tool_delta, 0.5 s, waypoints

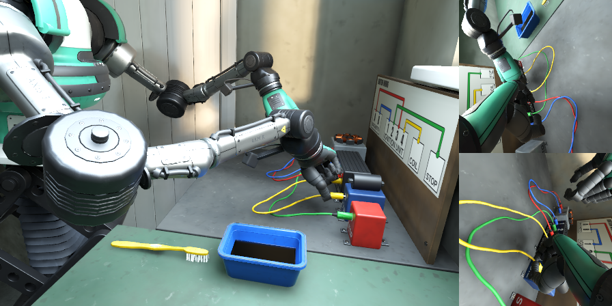R 219 294 578, 52 84 -19, 22 8 97, 0, tips 19 38 105, 19 52 107, 6 43 65, -9 40 58, -21 40 52. L 150 222 745, 39 88 28, -14 -25 96, 15, tips 17 -26 106, 17 -68 108, 6 -43 74, -10 -40 66, -21 -40 60. Base. Camera 329, 0 32 95, 100 -1 0

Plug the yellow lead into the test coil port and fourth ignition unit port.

R487497507500500500500t502521486i504480485m500501498r499503498l500501499 L499499501500500500501t500499500i500501500m500500500r500500500l500500500 B501500500
